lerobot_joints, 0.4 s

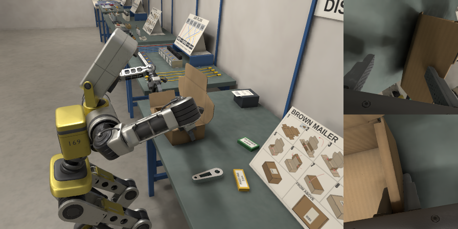R joints 122 25 -120 112 -90 62 -96, 455 -77 24, 37 1 -93, 2 -100 0, 9. L joints 65 74 -59 84 -43 87 -170, 433 315 63, 1 -82 -57, 1 -57 82, 81. Torso joints 231. Base. Camera -36 -1000 724, 34 81 -48, 93 -38 1
{"right_j1.pos": 122.1, "right_j2.pos": 24.8, "right_j3.pos": -120.1, "right_j4.pos": 111.9, "right_j5.pos": -90.0, "right_j6.pos": 62.4, "right_j7.pos": -96.4, "right_grip.pos": 9, "left_j1.pos": 65.4, "left_j2.pos": 73.9, "left_j3.pos": -59.0, "left_j4.pos": 83.8, "left_j5.pos": -43.2, "left_j6.pos": 86.8, "left_j7.pos": -169.9, "left_grip.pos": 74, "t1.pos": 231.1, "forward.pos": 0.0, "left.pos": 0.0, "turn_left.pos": 0.0}

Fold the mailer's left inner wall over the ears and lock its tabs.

{"right_j1.pos": 121.7, "right_j2.pos": 24.9, "right_j3.pos": -120.8, "right_j4.pos": 112.3, "right_j5.pos": -91.5, "right_j6.pos": 61.7, "right_j7.pos": -95.7, "right_grip.pos": 8, "left_j1.pos": 64.7, "left_j2.pos": 71.2, "left_j3.pos": -58.3, "left_j4.pos": 92.1, "left_j5.pos": -43.7, "left_j6.pos": 78.9, "left_j7.pos": -162.8, "left_grip.pos": 79, "t1.pos": 230.6, "forward.pos": 0.1, "left.pos": 0.0, "turn_left.pos": 0.0}
